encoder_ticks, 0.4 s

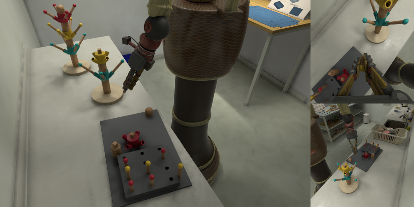R joints -53 7 77 79 -69 28 -25, 395 285 191, 41 -19 -89, -58 -81 -9, 10. Torso joints 538. Base. Camera 385 1003 697, -11 -75 -65, -99 15 -1
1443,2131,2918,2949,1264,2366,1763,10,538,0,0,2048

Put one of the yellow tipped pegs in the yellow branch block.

1470,2088,2913,3010,1197,2518,1713,0,538,0,0,2048
